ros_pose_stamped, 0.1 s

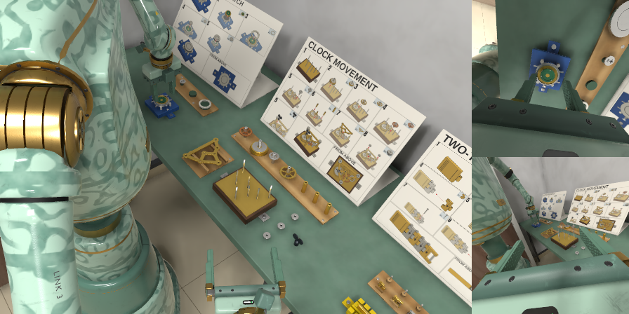R 318 -247 236, 6 100 -7, 100 -6 3, 110. L 174 445 56, 1 1 -100, 85 53 1, 52. Base. Camera 197 -654 978, 14 66 -74, 99 -12 8
right_pose: {position: {x: 0.3177, y: -0.2473, z: 0.2363}, orientation: {x: -0.525, y: -0.510, z: -0.503, w: 0.460}}
right_gripper: {position: 0.1100}
left_pose: {position: {x: 0.1742, y: 0.4448, z: 0.0563}, orientation: {x: 0.484, y: 0.875, z: 0.005, w: 0.002}}
left_gripper: {position: 0.0522}
base: {forward: 0.0000, left: 0.0000, turn_left: 0.000}

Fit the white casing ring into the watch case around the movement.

right_pose: {position: {x: 0.3179, y: -0.2474, z: 0.2362}, orientation: {x: -0.525, y: -0.510, z: -0.503, w: 0.460}}
left_pose: {position: {x: 0.2114, y: 0.4426, z: 0.0600}, orientation: {x: 0.484, y: 0.875, z: 0.005, w: 0.002}}
base: {forward: 0.0002, left: 0.0001, turn_left: 0.000}
